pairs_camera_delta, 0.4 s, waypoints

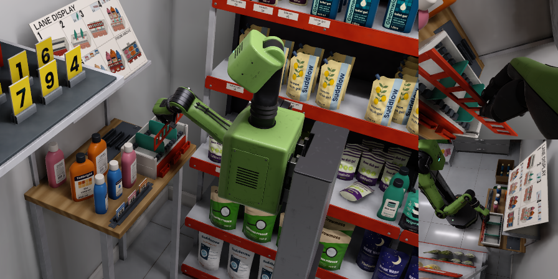R -148 -68 1916, 20 43 88, -87 -34 36, 0, tips 15 40 125, 24 52 126, 6 55 125, -10 43 56. Base. Camera 2125, 7 -81 -58

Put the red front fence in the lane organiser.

position x=+3 y=+20 z=+30 rotation rx=-2.0 ry=+2.5 rz=+1.7 thumb thumb_x=+4 thumb_y=+15 thumb_z=-5 index index_x=-2 index_y=-8 index_z=-3 middle middle_x=-1 middle_y=-6 middle_z=-2 ring ring_x=+0 ring_y=+0 ring_z=+0 | base forward=+0 left=+0 turn_left=+0.0
